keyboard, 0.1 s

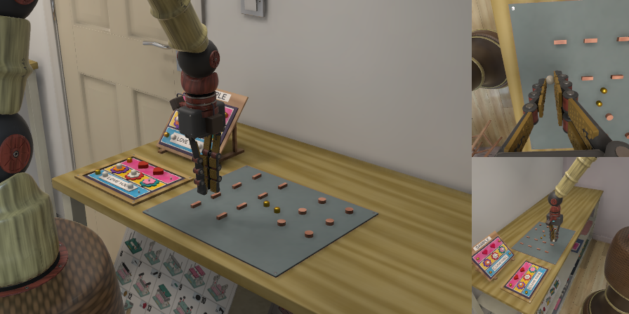R -82 631 1348, 1 100 0, 70 -1 71, 13. Base. Camera 716, -1 39 92, 100 3 0

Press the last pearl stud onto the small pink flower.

> a16 f1 w20 x13
